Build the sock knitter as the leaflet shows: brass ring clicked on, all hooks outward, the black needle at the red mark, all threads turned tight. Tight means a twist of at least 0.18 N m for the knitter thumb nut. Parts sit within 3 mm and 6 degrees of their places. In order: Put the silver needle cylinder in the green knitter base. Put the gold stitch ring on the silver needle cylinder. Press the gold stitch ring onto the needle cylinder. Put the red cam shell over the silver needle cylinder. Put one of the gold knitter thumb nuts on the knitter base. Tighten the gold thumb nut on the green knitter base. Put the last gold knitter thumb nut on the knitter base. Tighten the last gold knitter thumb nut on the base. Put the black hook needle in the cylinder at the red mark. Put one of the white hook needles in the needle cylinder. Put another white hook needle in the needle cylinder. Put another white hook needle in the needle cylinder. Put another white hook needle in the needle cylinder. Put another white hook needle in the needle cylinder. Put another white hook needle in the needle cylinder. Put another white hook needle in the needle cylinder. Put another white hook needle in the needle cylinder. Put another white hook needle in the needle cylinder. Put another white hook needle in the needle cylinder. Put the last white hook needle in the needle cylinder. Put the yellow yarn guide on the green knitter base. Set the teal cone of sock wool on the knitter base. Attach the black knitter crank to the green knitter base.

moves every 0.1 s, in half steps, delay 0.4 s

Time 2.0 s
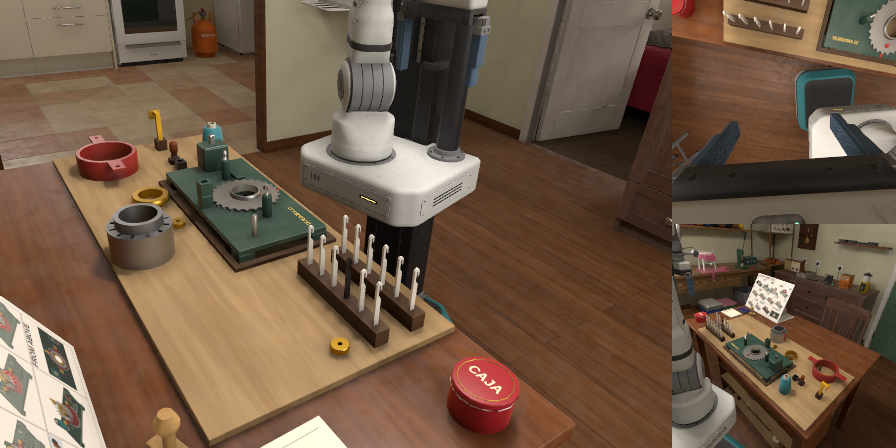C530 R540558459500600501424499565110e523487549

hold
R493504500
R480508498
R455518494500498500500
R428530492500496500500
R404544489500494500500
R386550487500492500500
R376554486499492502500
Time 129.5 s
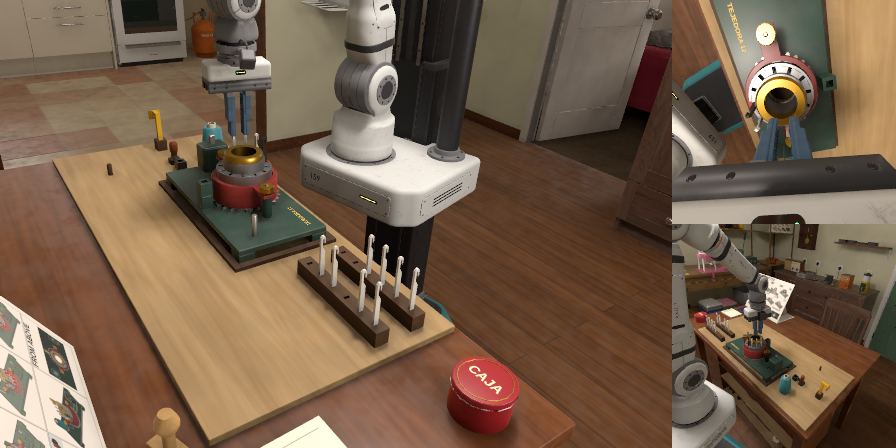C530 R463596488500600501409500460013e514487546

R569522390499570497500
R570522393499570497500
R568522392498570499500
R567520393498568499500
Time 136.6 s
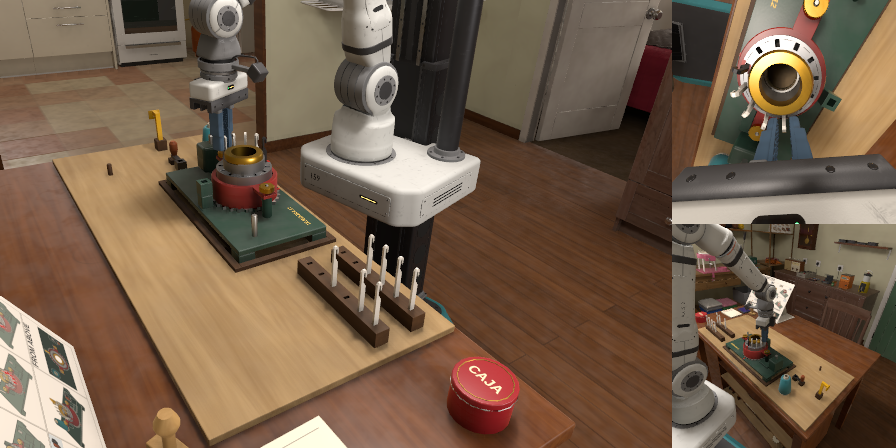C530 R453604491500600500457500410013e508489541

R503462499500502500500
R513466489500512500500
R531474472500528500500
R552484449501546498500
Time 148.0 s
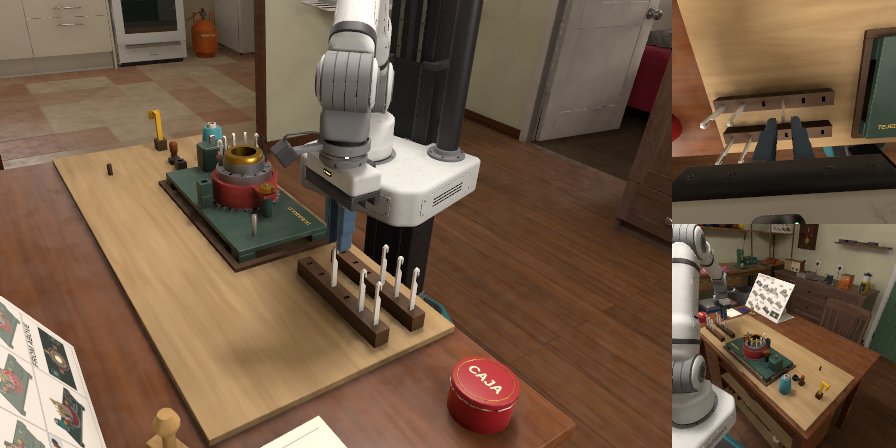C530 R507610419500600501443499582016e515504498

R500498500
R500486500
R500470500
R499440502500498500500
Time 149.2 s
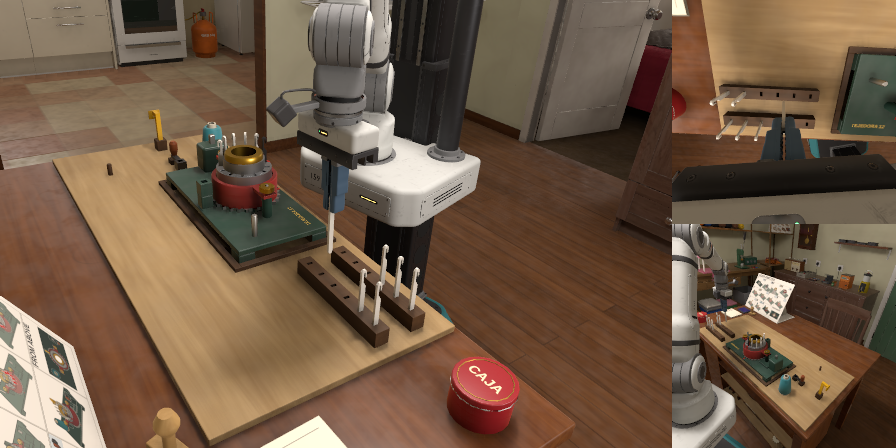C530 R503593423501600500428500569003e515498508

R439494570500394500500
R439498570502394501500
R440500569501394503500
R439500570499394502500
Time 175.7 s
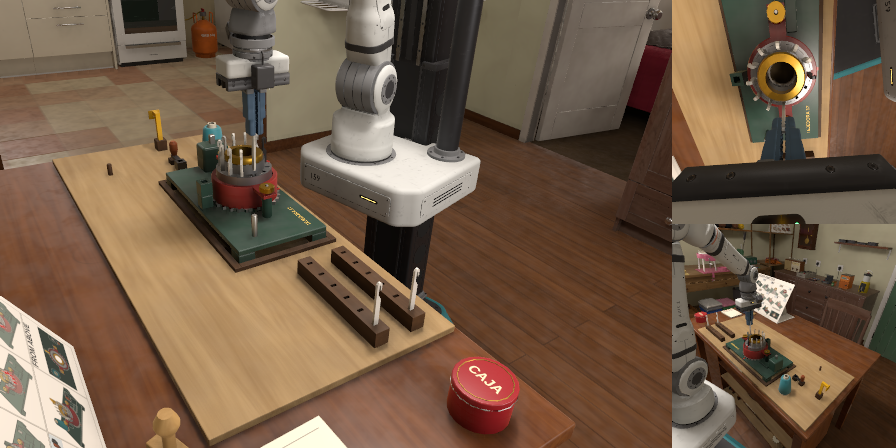C530 R470590476500600501583500556003e515488544

R500530500
R500540500
R499548502
R499544502
R500532500
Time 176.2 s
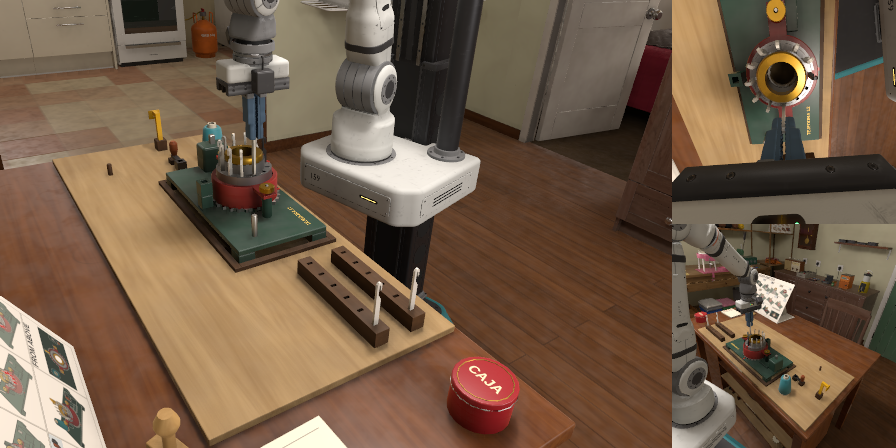C530 R470594476500600501583500556003e514488542

R502516501
hold
R500500500
hold
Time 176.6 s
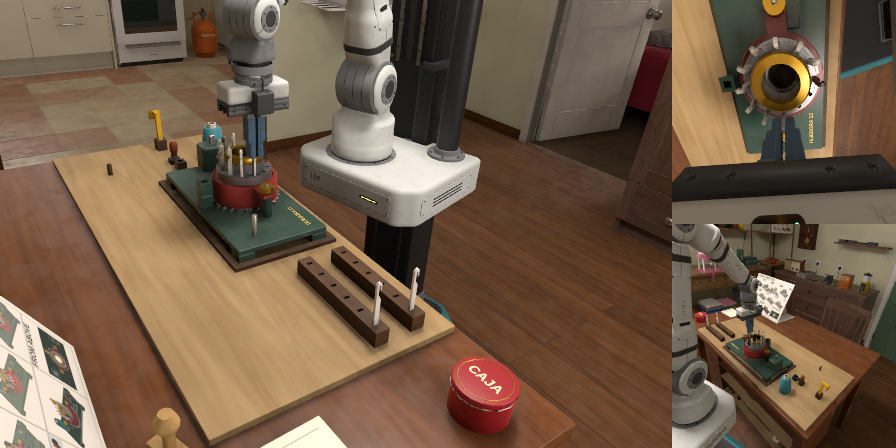C530 R470602476500600501583500556003e511489538

R500500500500500500510
hold
R500500500
hold
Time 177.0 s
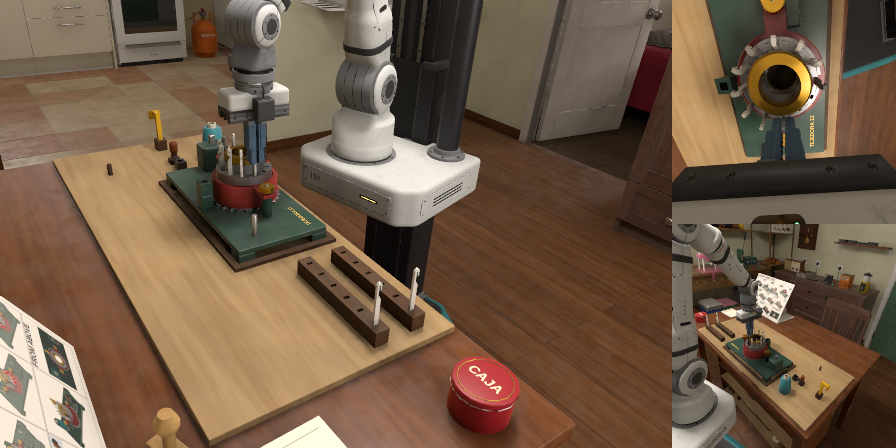C530 R470603476500600501583500556003e511489538

R500498500
R500486500
R501472498
R502462497500498500500
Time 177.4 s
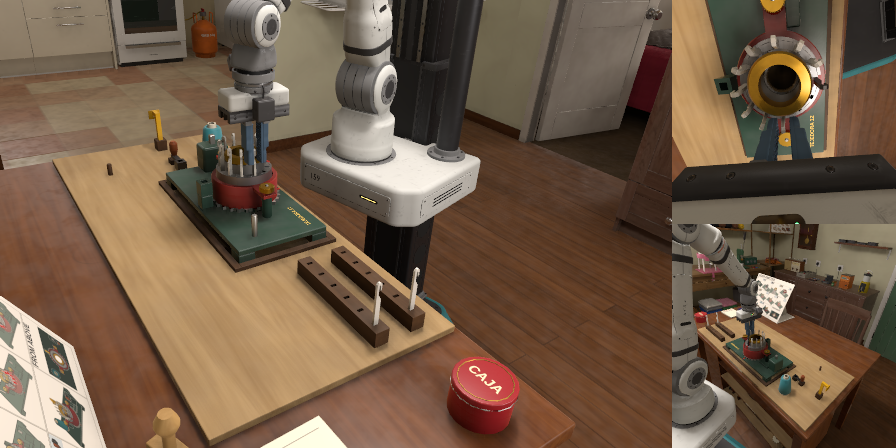C530 R470604477500600501583500556013e511489538

R510462492501494498500
R527474472501480498500
R548490447500466500500
R571506421500450500500
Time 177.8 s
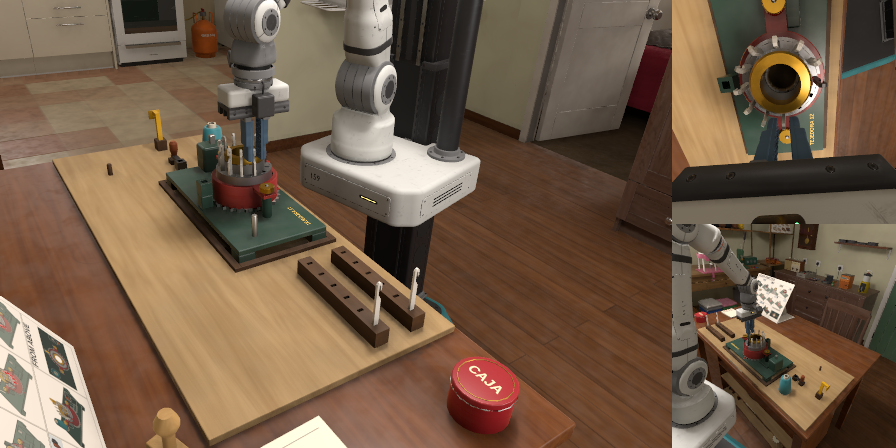C530 R470600476500600500582500557013e513488540

R585514406500440500500
R592518399498436499500
R594520398498434499503
R595520396499432497500
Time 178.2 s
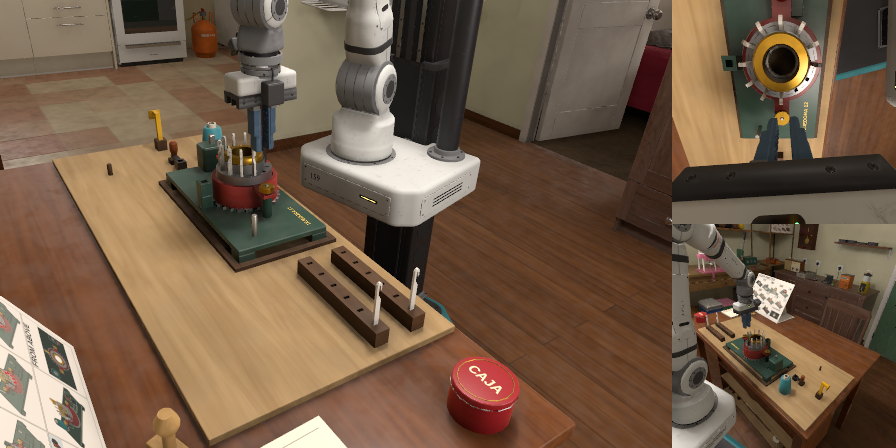C530 R475596471500600501575499567013e514488539

R595520396499432497500
R595520396498432499500
R595520396498434499500
R595520396498434499500
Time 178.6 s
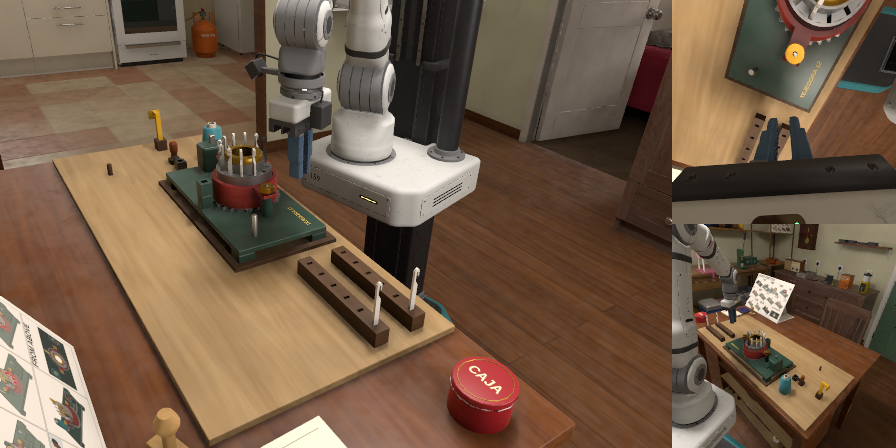C530 R496599449500600501534499594016e515492523

R593520397499434497500
R584518408498438499500
R572516420498448499500
R551512442500462500500
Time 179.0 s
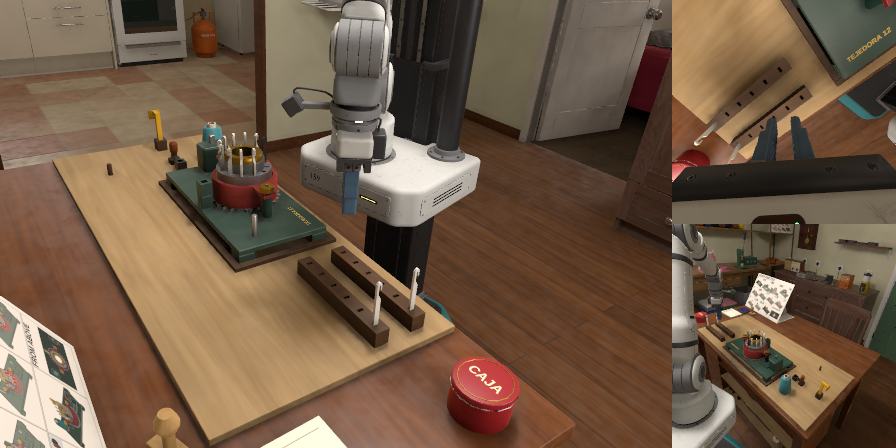C530 R515603428500600501487499599016e520499506

R533508464500476500500
R515502483
R505500496498496499500
R500500500
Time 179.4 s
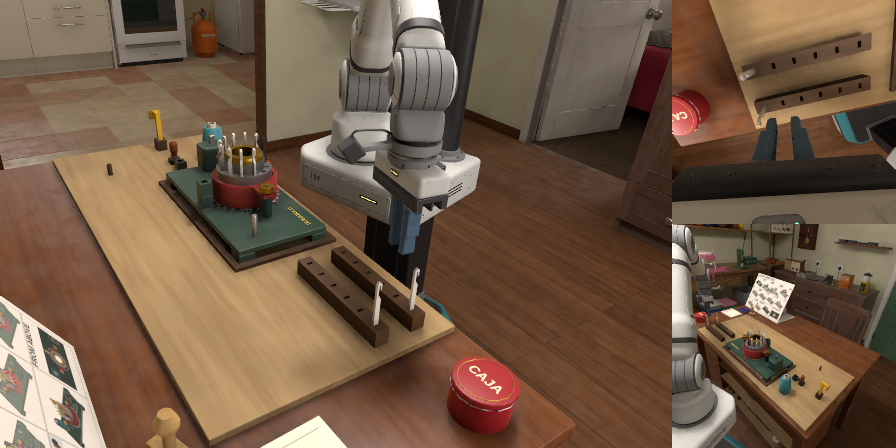C530 R531606411500600501449499586016e526508492

hold
R498502499
R498516499
R498530499500502500500
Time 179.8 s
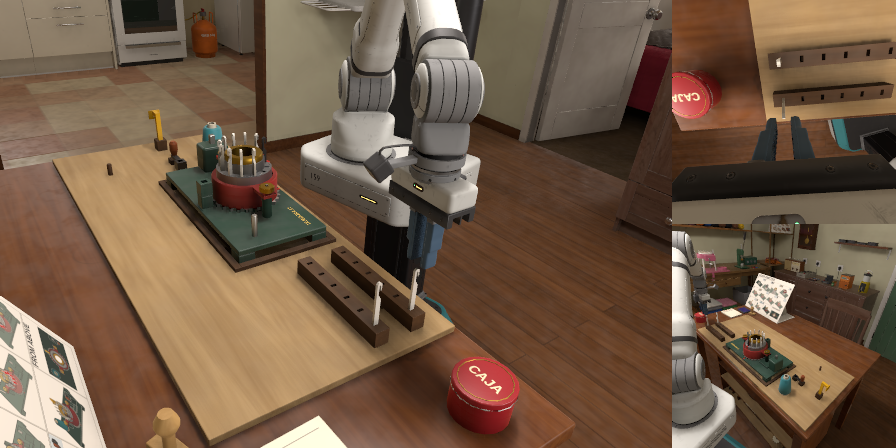C530 R535607407500600501443499582016e527509491

R498540499
R498536499500500500484
R499524502
hold
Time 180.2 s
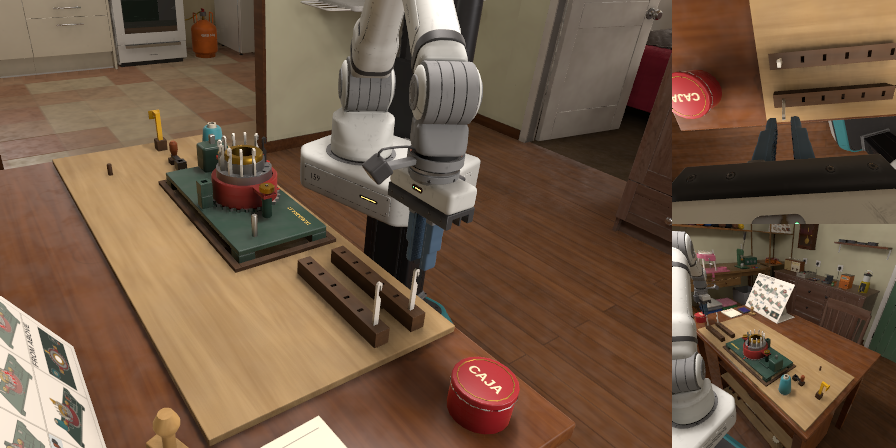C530 R534609407500600501443499582016e527510490

hold
hold
hold
R500496500
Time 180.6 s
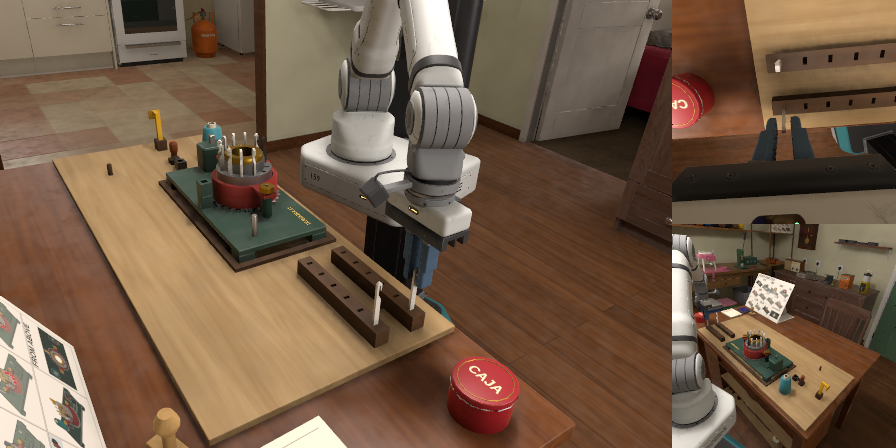C530 R534615407500600501443499582007e527512488

R500486500
R500470500
R499442502
R496416507500504500500
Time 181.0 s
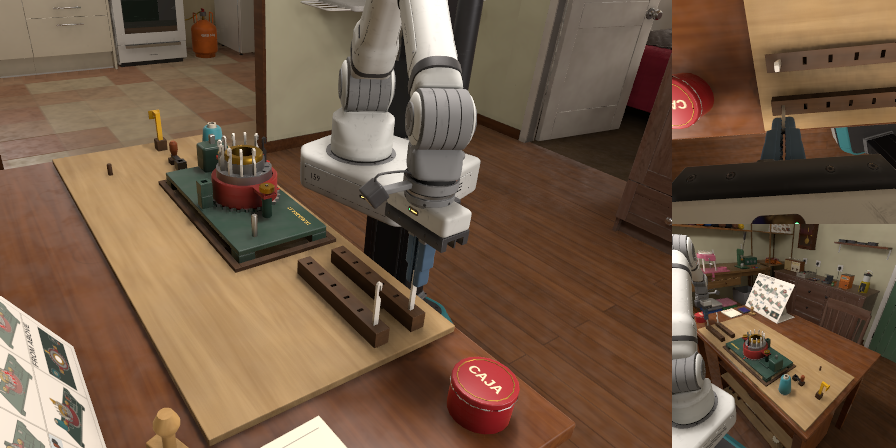C530 R534615407500600501443499582003e527512488

R482396522500510500500
R467394543500518500500
R445408567500526500500
R432432585500534500500
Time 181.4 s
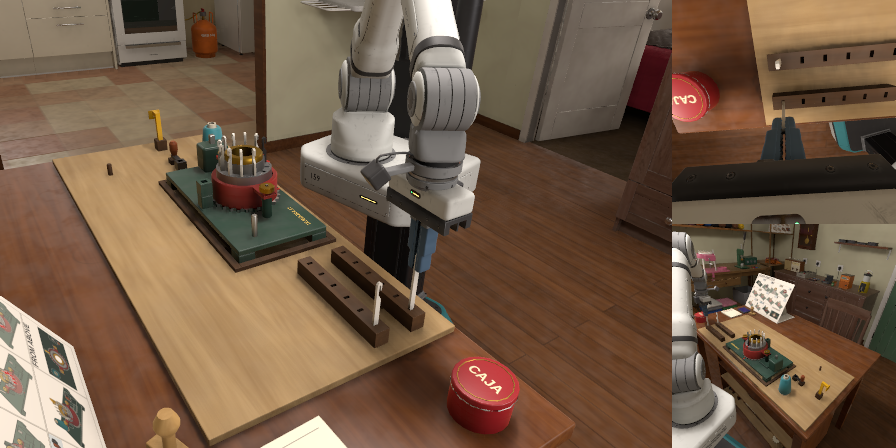C530 R534607407500600501443499582003e527510490

R422458598503540499500
R419476603503542499500
R416488604502542501500
R415496605501542503500
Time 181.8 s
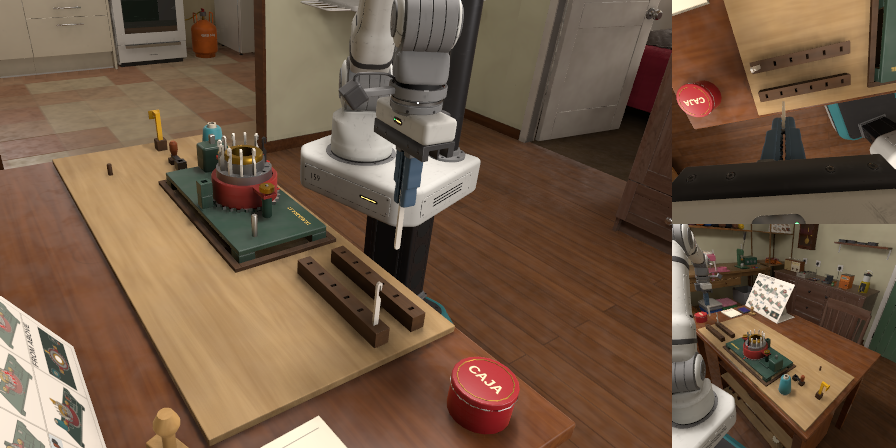C530 R526587417500600500456500590003e524501503

R415500605502542501500
R415502605502542501500
R415500605502544501500
R415500605502544501500
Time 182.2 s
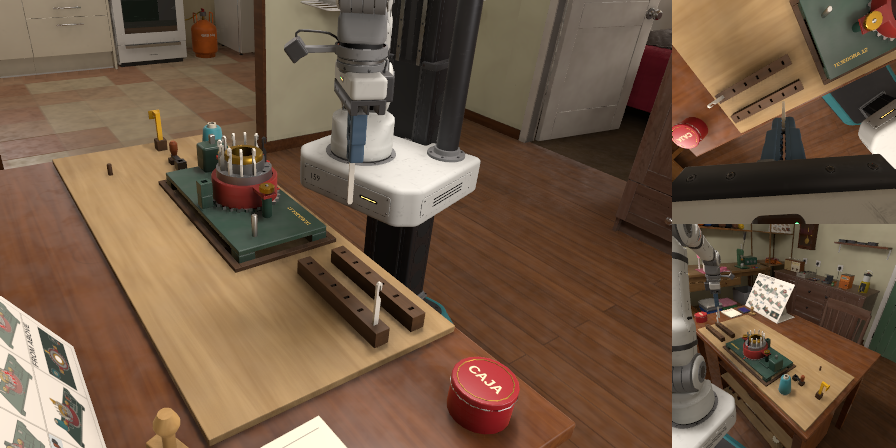C530 R509583438501600500484500599003e519492522

R416502604502542501500
R420502597502540501500
R434504582501532503500
R448508562501524503500
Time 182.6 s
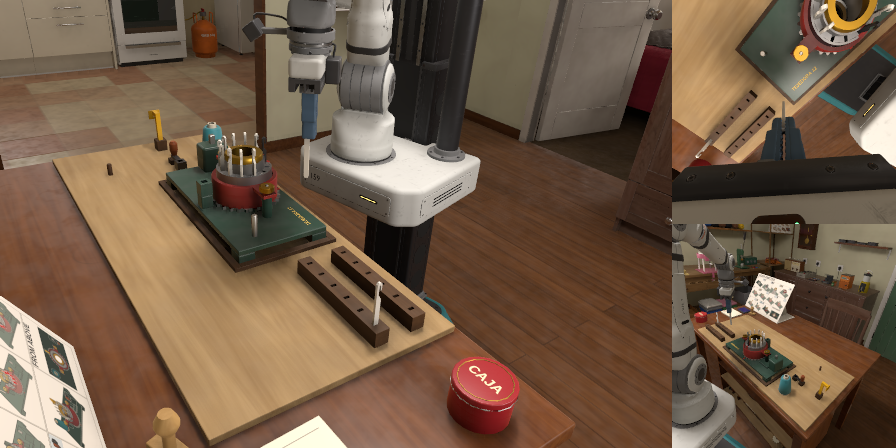C530 R492583459501600500514500599003e517488538

R468516537502516501500
R485524517
R495530504
R499530502
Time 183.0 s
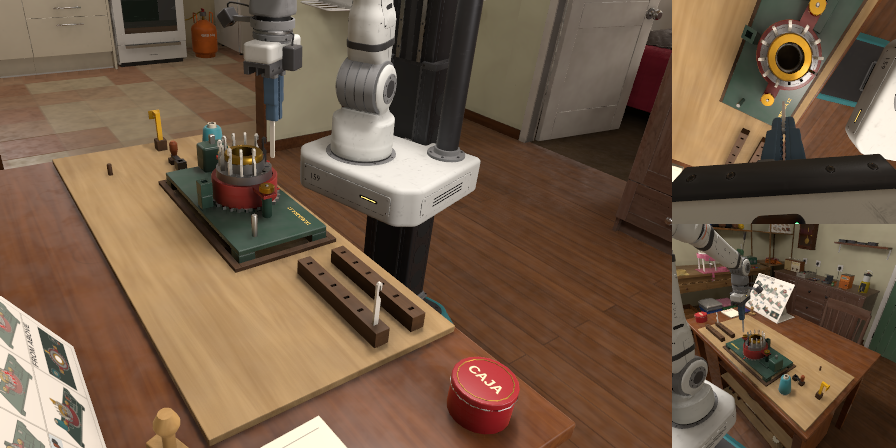C530 R477583477501600500538500592003e519487550

R498520499
hold
hold
hold
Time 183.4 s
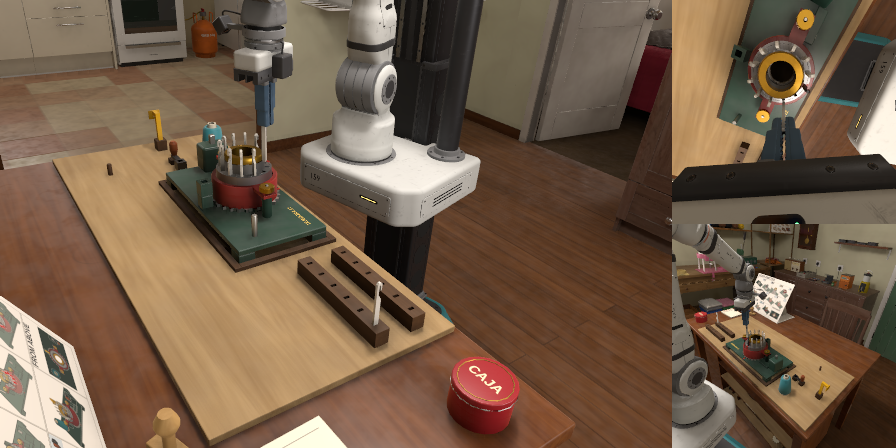C530 R474588481501600501543499590003e519487550

R500506500
R499512502
R499522502
R499530502
R500542500
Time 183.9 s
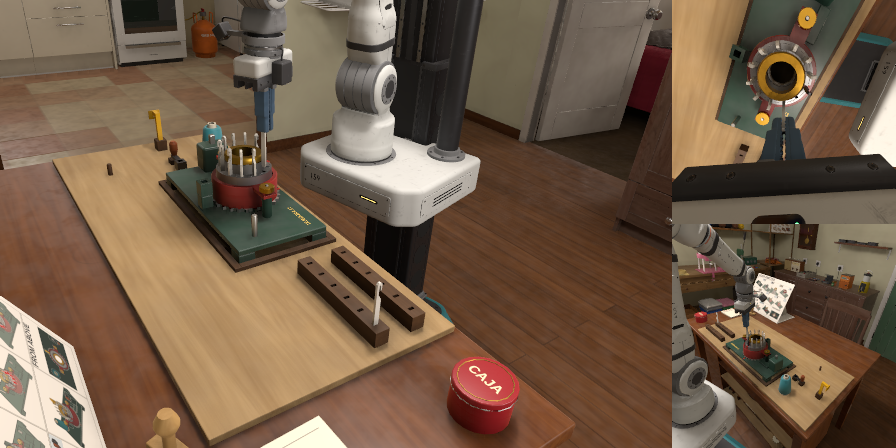C530 R474590481501600501543499590003e518487549

R500550500
R500544500
R500532500
hold
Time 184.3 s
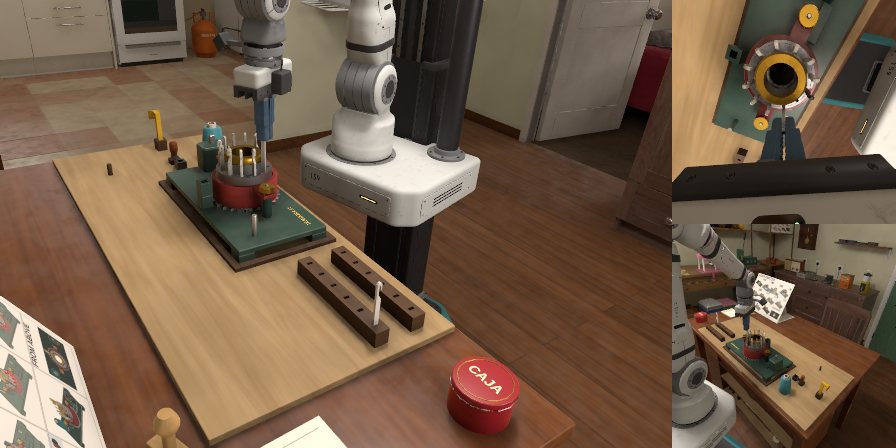C530 R474596481501600501543499590003e516487546

R502506501
R500500500
hold
R500500500500502500510
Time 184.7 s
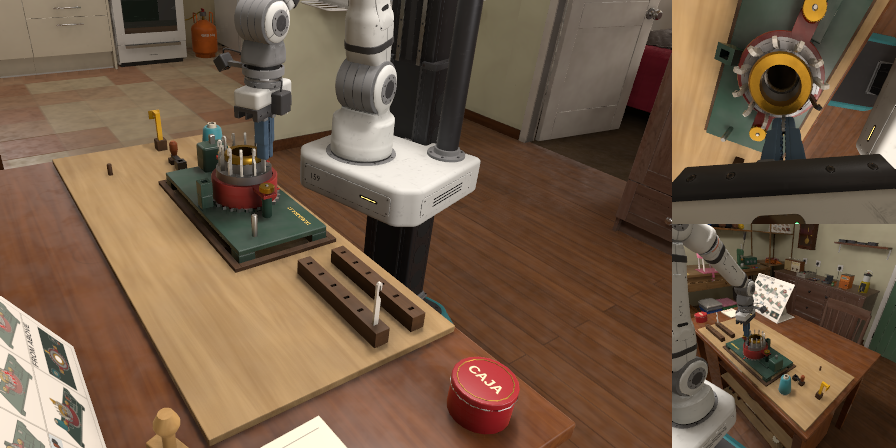C530 R474603481501600501543499590003e514488542

hold
hold
hold
R500496500
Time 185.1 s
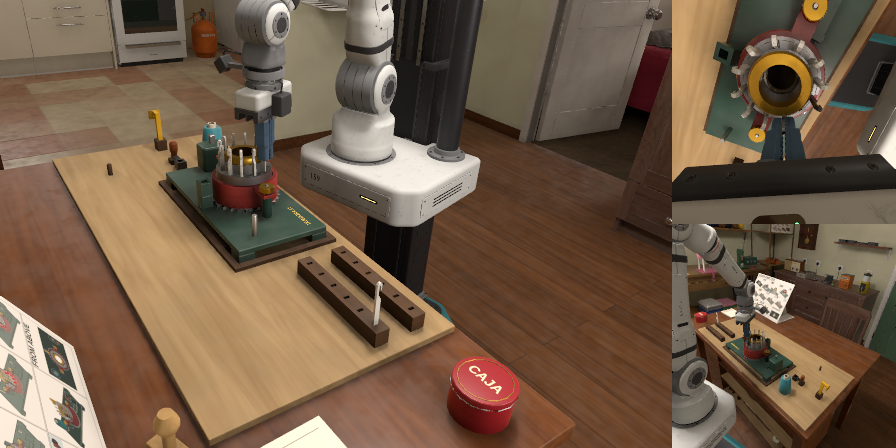C530 R474604481501600501543499590003e514488542

R500486500
R500476500
R501466498500498500500
R503462495500496500500
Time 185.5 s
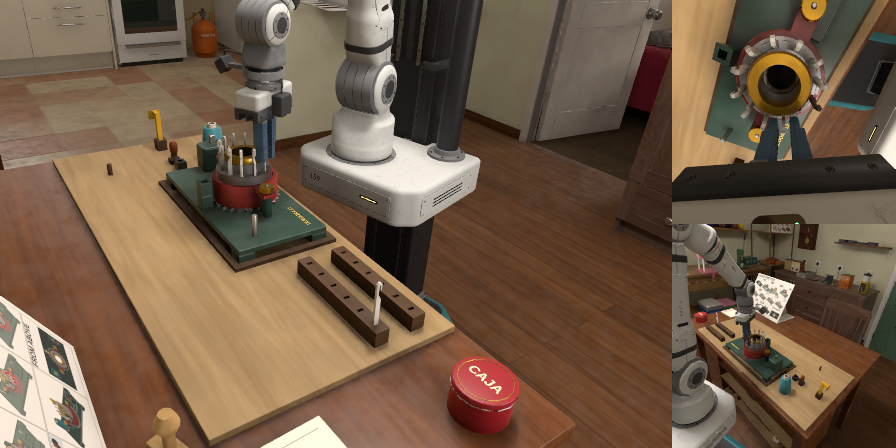C530 R474603481501600501544499590013e514488542

R513470475500490500500
R526484453500484500500
R541498424500474500500
R552506406500466500500
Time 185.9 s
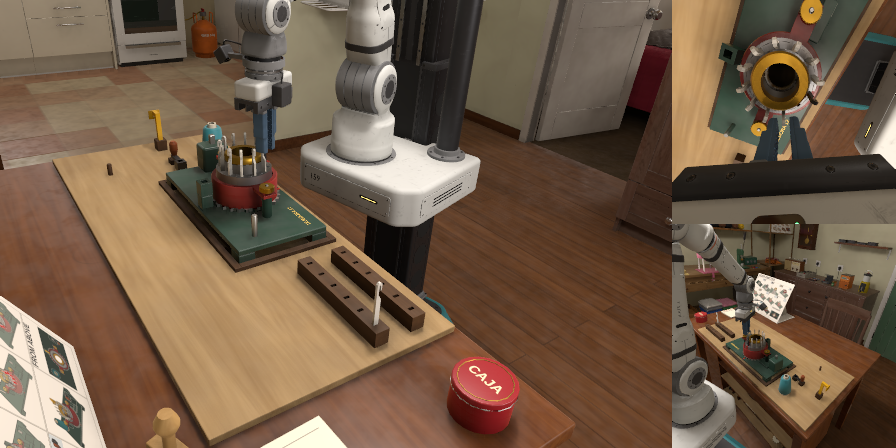C530 R474597481500600501543499590013e516487545

R560510394500462500500
R563512388498460499500
R563514388498458499500
R563514388498458499503
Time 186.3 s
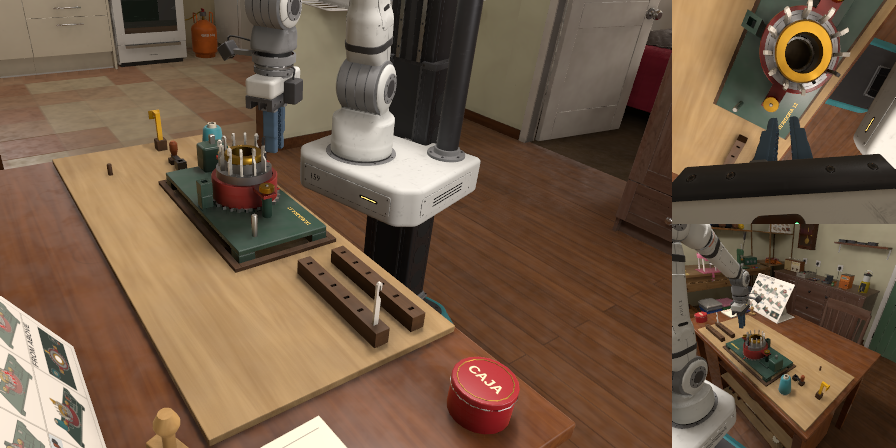C530 R480595470500600501530499595013e515488542

R562514386498460499500
R562514386498460499500
R561516387498458499500
R563514388500458500500
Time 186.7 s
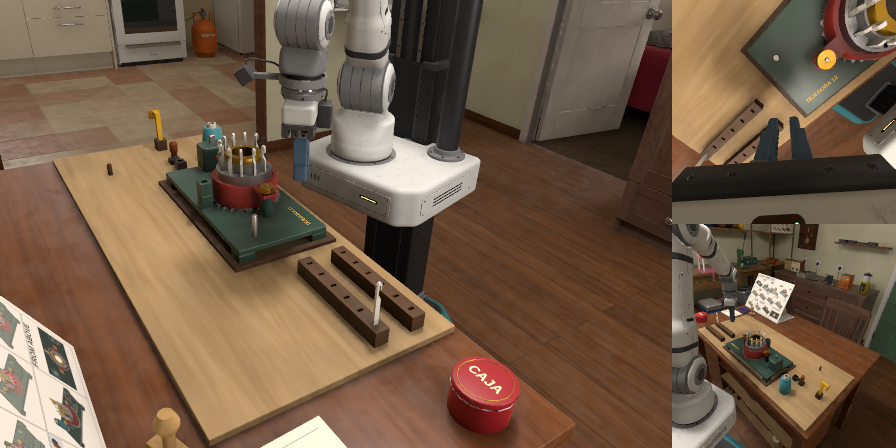C530 R495598445500600501498499600013e514492522

R563514388498460499500
R562516390498460499500
R553518404498464499500
R544520419500470500500
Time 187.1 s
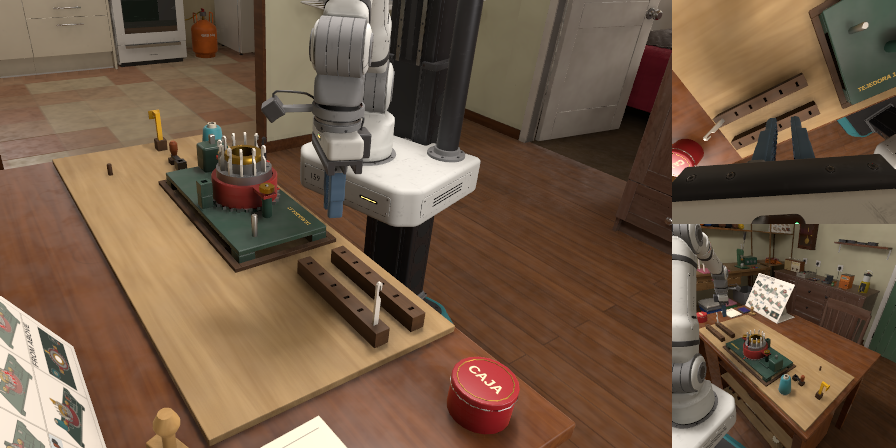C530 R507601422500600501470499595016e516500504

R528518447498480499500
R516518470498490499500
R504510489498496499500
R502504497
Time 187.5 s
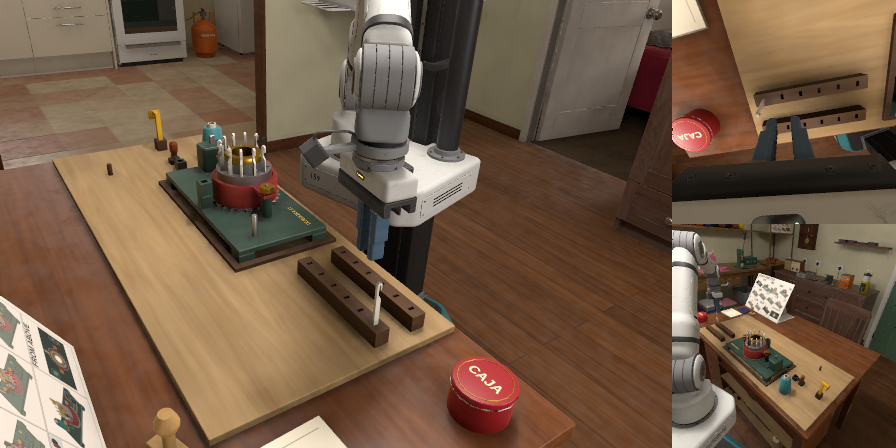C530 R519605402500600501447499585016e521512488

hold
hold
R500514500
R498532499
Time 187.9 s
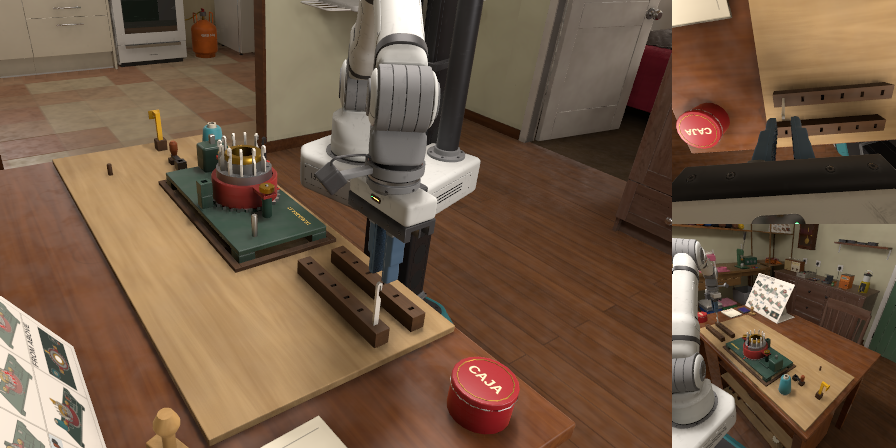C530 R521607398500600501443500582016e521515484

R498542499
R500536500500502500484
R501522503
R500508500500500500500
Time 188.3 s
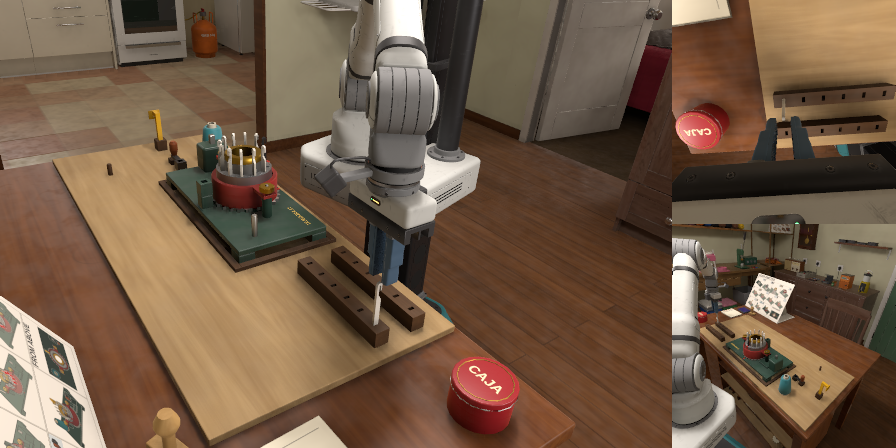C530 R521609398500600500443500582016e521515484

hold
R500496500
R499488502
R499474502
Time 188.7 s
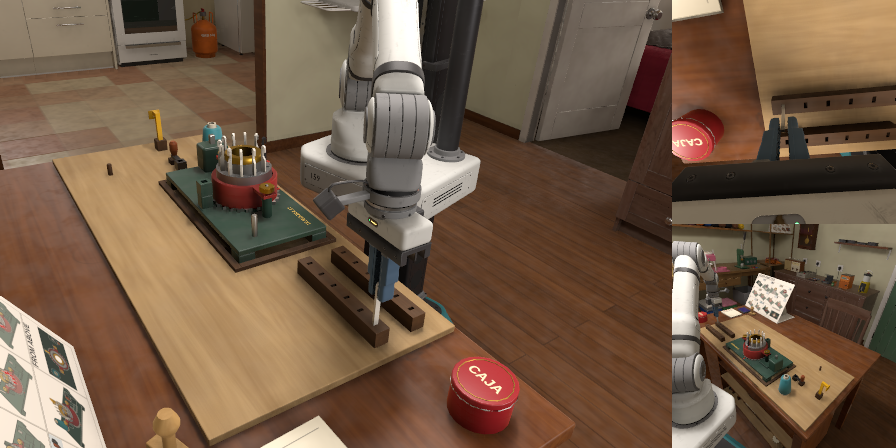C530 R521615398500600501443500582004e521517482

R500460500
R497452505
R488454523500504500500
R477460547500508500500
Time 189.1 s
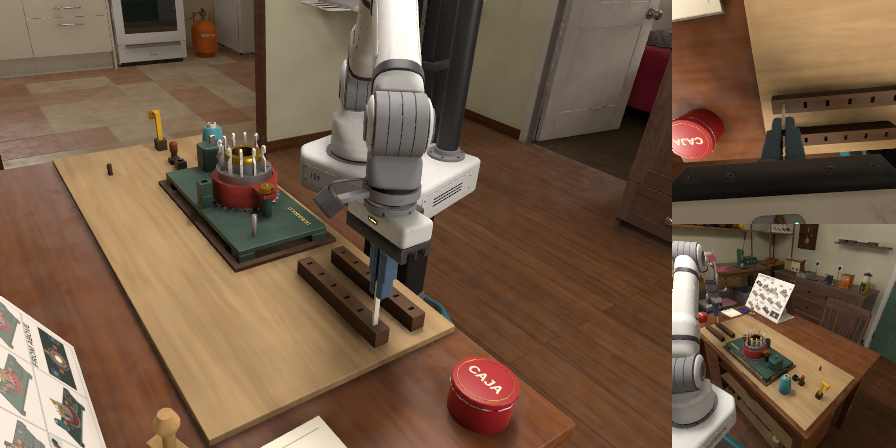C530 R521613398500600501443500582003e521516483

R463460576500514500500
R453460598500516500500
R445460610502518501500
R444462611502518501500
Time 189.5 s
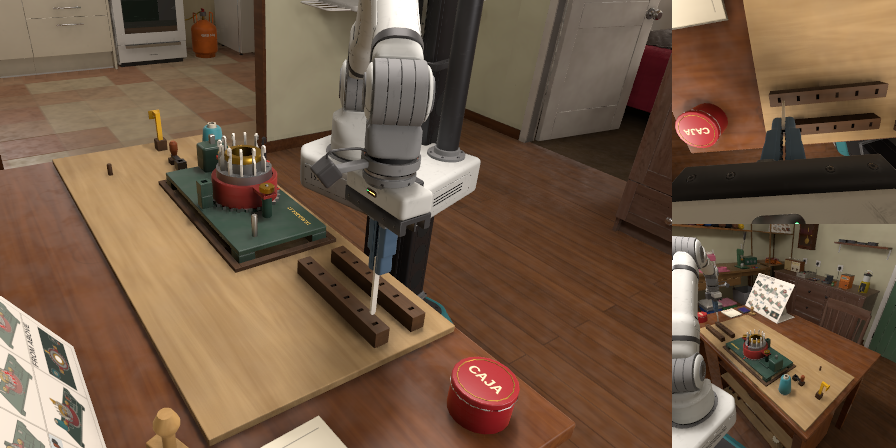C530 R519605401500600500445500583003e521513486

R444462611502520501500
R443460613502520501500
R442460615503520499500
R443462613503518499500
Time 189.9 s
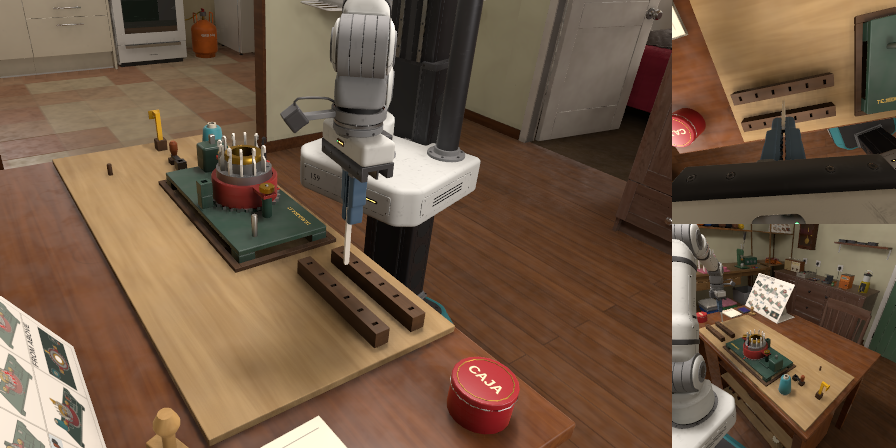C530 R509597421500600500455500589003e517501502

R443462613502520501500
R443460613502520501500
R442460615500520500500
R443462613500518500500
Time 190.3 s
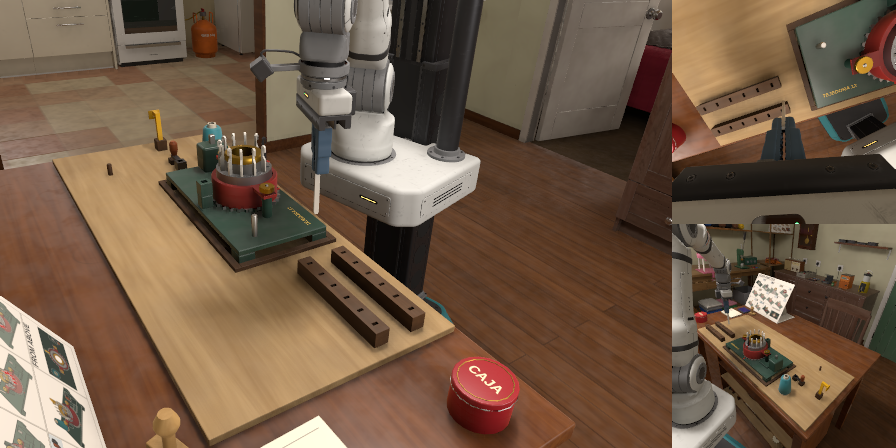C530 R498589443501600500467500595003e515492523

R445466610502518501500
R449476600503516502500
R460496578502514501500
R470516554502510501500
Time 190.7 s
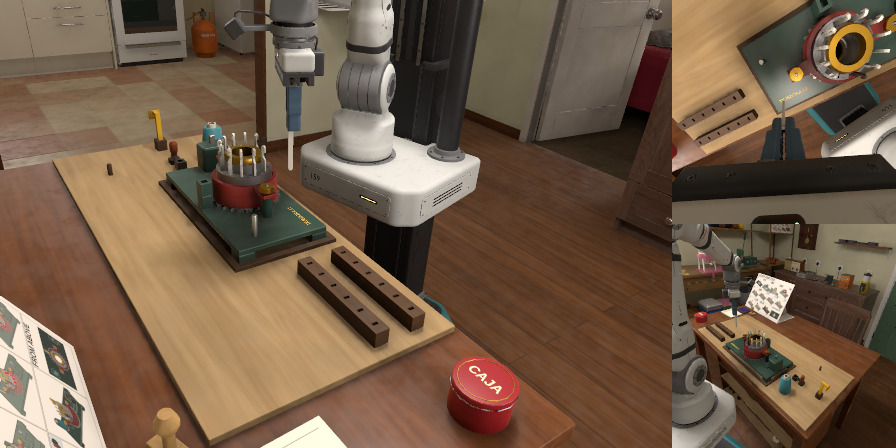C530 R485581469501600499482501598003e519487548

R483540527
R492554509
R498552499
R498536499
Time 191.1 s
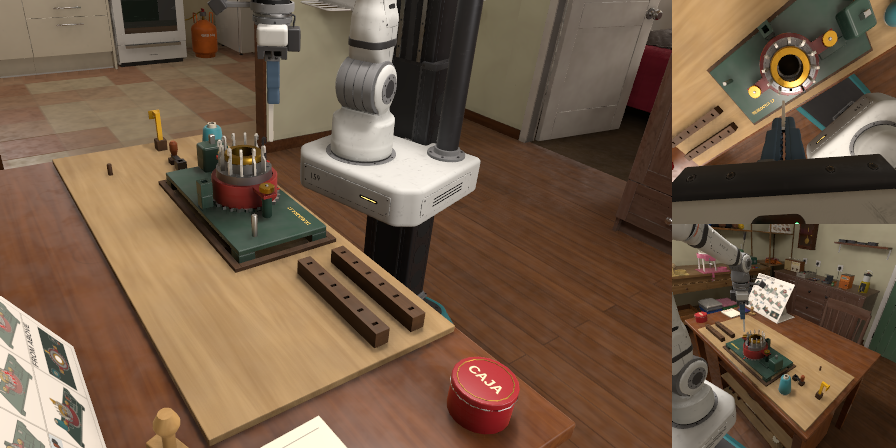C530 R477579485501600500492500600003e523487557

R500518500
R500506500
hold
hold
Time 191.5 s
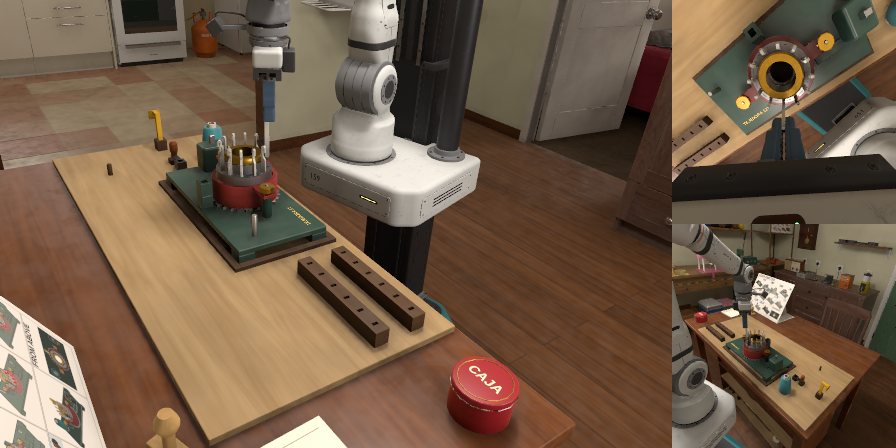C530 R475589487500600501493499600003e522487554

R500506500
R501514498
R500522500
R500530500
R500542500
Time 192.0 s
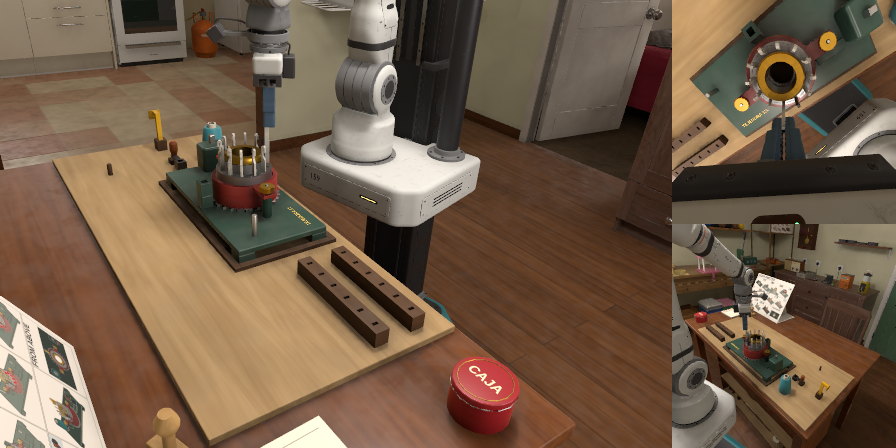C530 R475590487500600501493499600003e521487553

R500550500
R500544500
R500530500
R502516501
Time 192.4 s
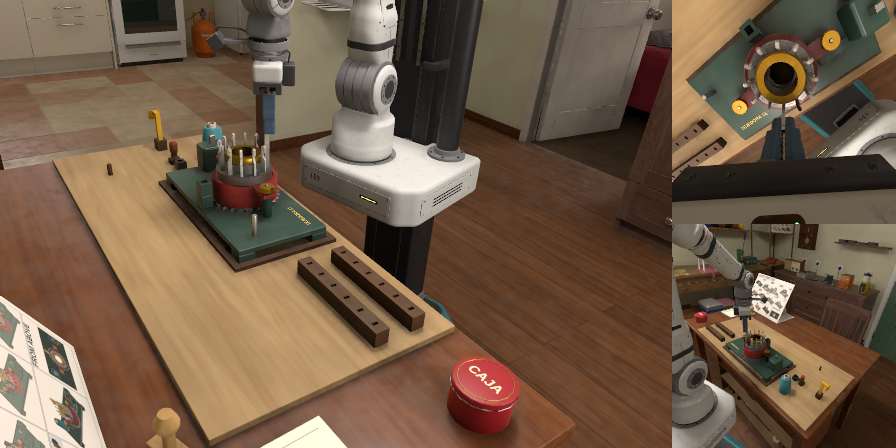C530 R476595487500600501493499600003e519487550

hold
hold
R500500500
R500500500500500500510
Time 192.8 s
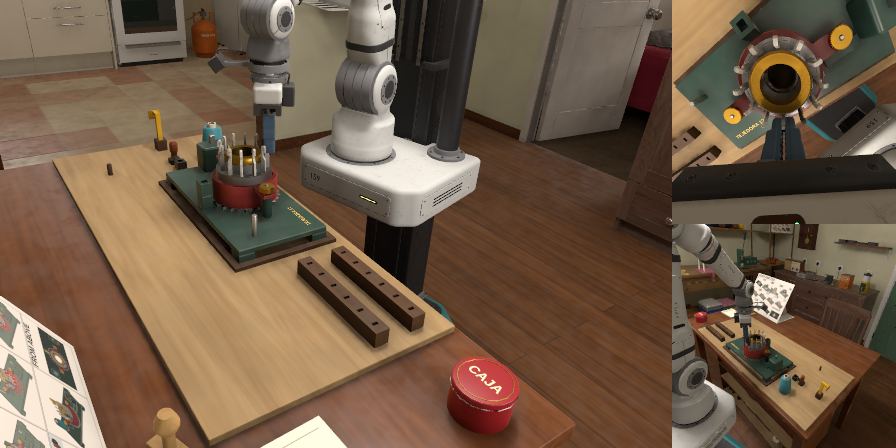C530 R476603487500600501492499600003e517487546

hold
hold
hold
R500498500
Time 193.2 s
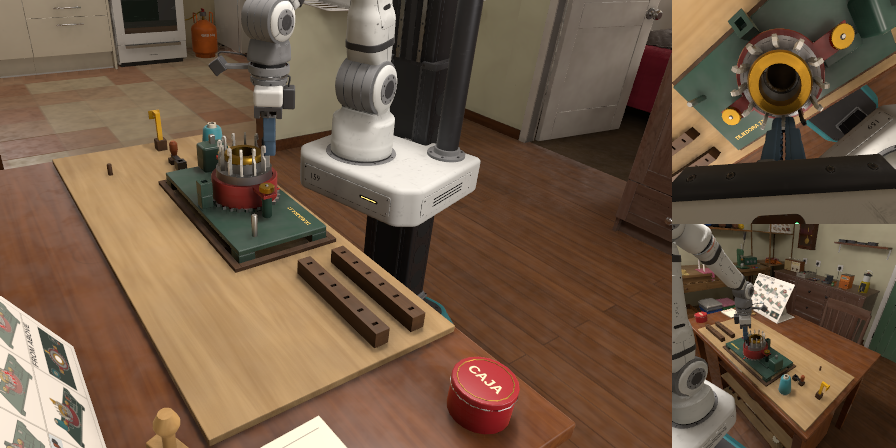C530 R476603487500600501492500600003e517487547

R500486500
R499470502
R495444504500496500500
R488428512500490500500
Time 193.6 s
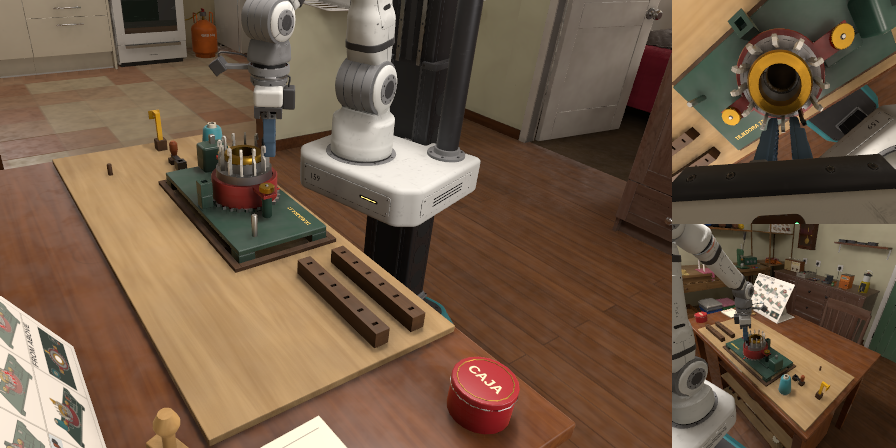C530 R476603487500600500492500600013e517487547

R466434533500472500500
R444454557500454500500
R423482577498436499500
R408500590498424499503
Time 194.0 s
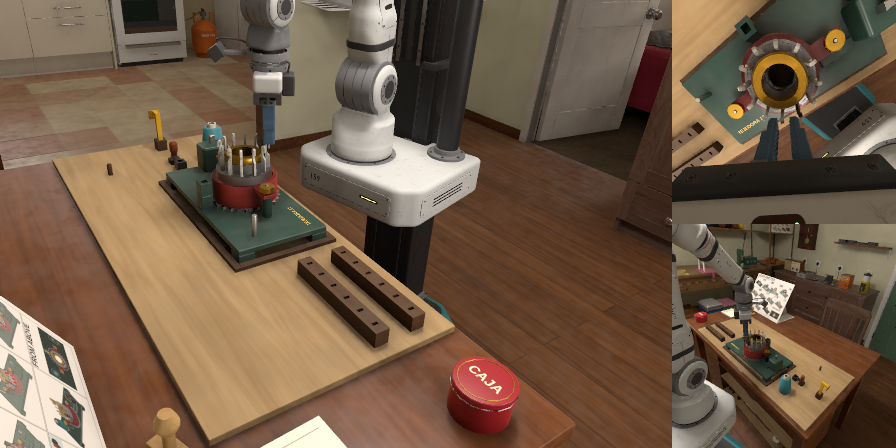C530 R475596487500600500491500600013e519487550

R402512597500420500500
R401516599499418502505
R403518598499418502500
R402518600499418502500
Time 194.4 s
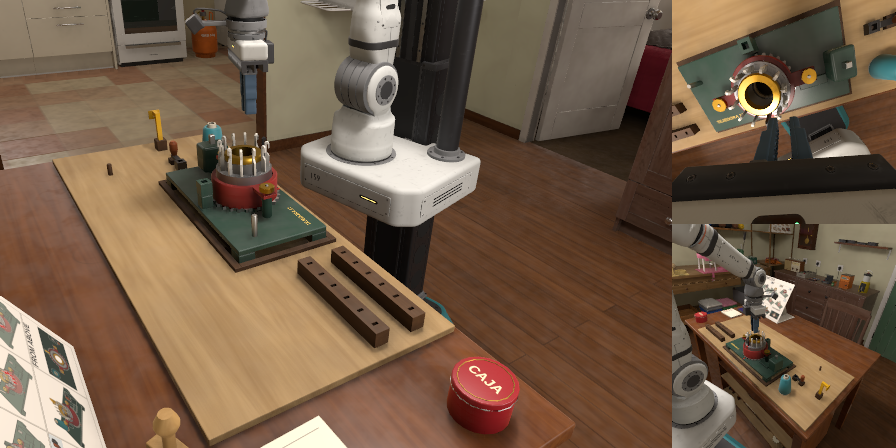C530 R460588502501600499451502587013e523487555

R401518599500418504500
R401518599500418504504
R401518599498416503500
R401520599499418502500
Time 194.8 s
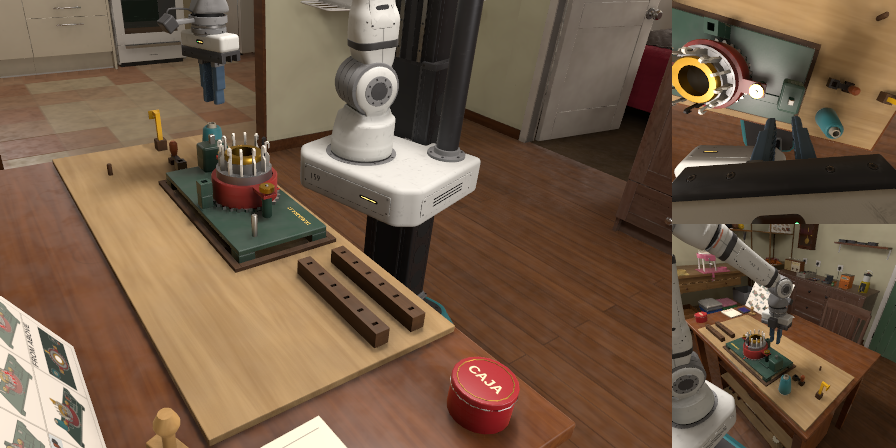C530 R441591521503600498412504546018e515487551

R403524598498418503500
R408530594500422504504
R423546577500436504500
R443562556499452502500
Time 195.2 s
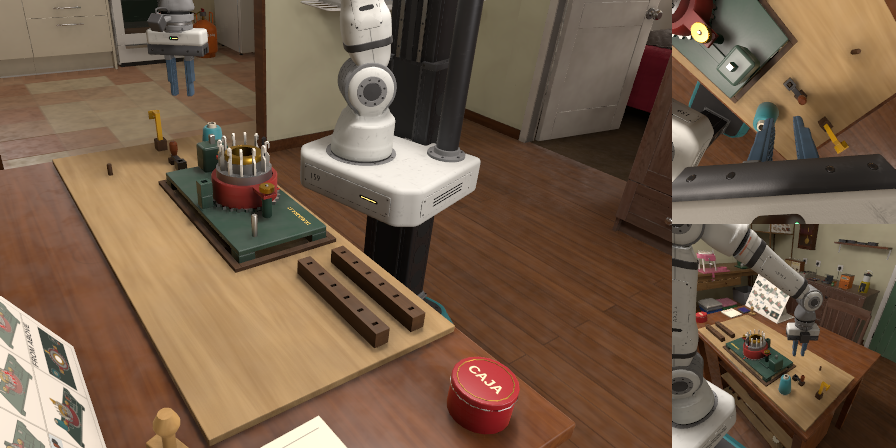C530 R421594540503600496400503490022e499490551

R468558530499472502500
R486544512
R498522503
R499508502502500501500
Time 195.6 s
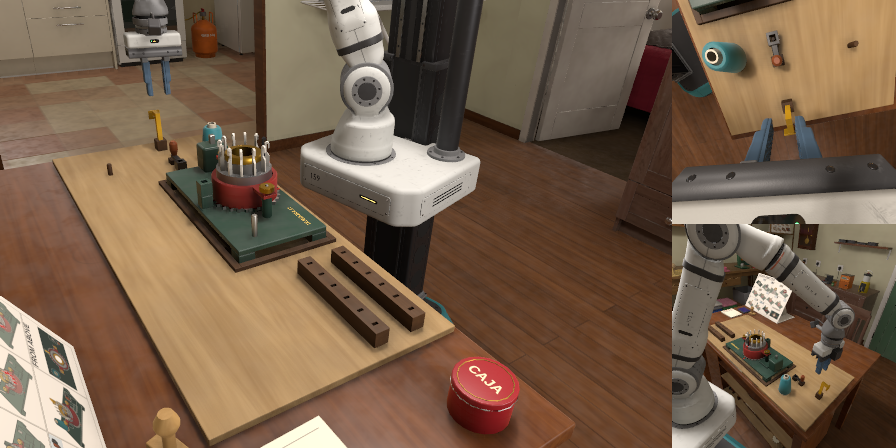C530 R405603556504600496415501448026e482495555

hold
R501500498
hold
R504506498
